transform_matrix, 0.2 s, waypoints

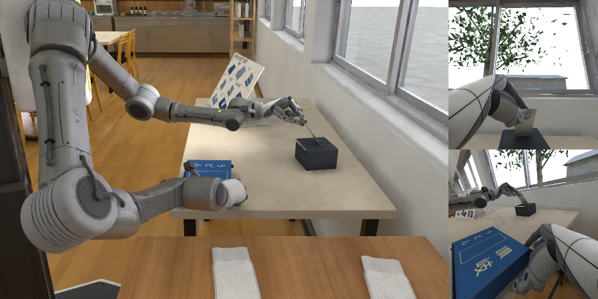R 421 -233 30, 4 70 -71, 99 5 10, 49, tips 11 6 134, 16 96 136, 7 47 80, -10 44 71. L 796 -76 158, 43 -77 -47, -73 1 -68, 0, tips 18 -45 134, 18 -55 135, 7 -48 68, -11 -47 60. Base. Camera 25 -1089 573, 39 83 -39, 90 -43 0
right matrix: -0.104 0.994 0.036 0.421 0.712 0.049 0.700 -0.233 0.694 0.099 -0.713 0.030; gripper: 0.049; thumb: 0.011 0.006 0.134; index: 0.016 0.096 0.136; middle: 0.007 0.047 0.080; ring: -0.010 0.044 0.071
left matrix: -0.528 -0.735 0.426 0.796 -0.635 0.008 -0.773 -0.076 0.564 -0.678 -0.471 0.158; gripper: 0.000; thumb: 0.018 -0.045 0.134; index: 0.018 -0.055 0.135; middle: 0.007 -0.048 0.068; ring: -0.011 -0.047 0.060
base: 0.000 0.000 0.000

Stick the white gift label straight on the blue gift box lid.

right matrix: -0.111 0.993 0.038 0.421 0.715 0.053 0.697 -0.233 0.690 0.105 -0.716 0.031; gripper: 0.050
left matrix: -0.531 -0.735 0.422 0.802 -0.638 0.020 -0.770 -0.077 0.557 -0.678 -0.479 0.184; thumb: 0.022 -0.078 0.116; index: 0.025 -0.021 0.116; middle: 0.007 -0.047 0.069; ring: -0.011 -0.046 0.060
